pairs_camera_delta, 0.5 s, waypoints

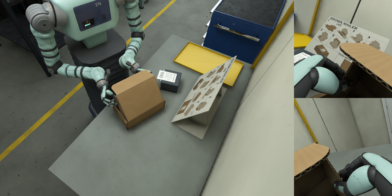R -164 25 993, 84 54 8, -42 73 -54, 0, tips 14 33 103, 18 47 107, 3 45 106. L 15 -78 1064, 24 94 -23, -97 21 -14, 0, tips 17 -38 103, 17 -51 106, 3 -48 106. Base. Camera 1773, 1 -58 -81

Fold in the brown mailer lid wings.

R: position x=-11 y=+12 z=+17 rotation rx=+0.3 ry=-2.0 rz=-5.9 grip=-1 thumb thumb_x=+5 thumb_y=+29 thumb_z=-16 index index_x=-3 index_y=-26 index_z=-13 middle middle_x=+1 middle_y=-13 middle_z=-7 | L: position x=+4 y=+5 z=+25 rotation rx=-1.6 ry=-1.4 rz=-1.6 thumb thumb_x=+0 thumb_y=-27 thumb_z=-16 index index_x=-1 index_y=+25 index_z=-12 middle middle_x=+1 middle_y=+12 middle_z=-6 | base forward=+0 left=+0 turn_left=+0.0
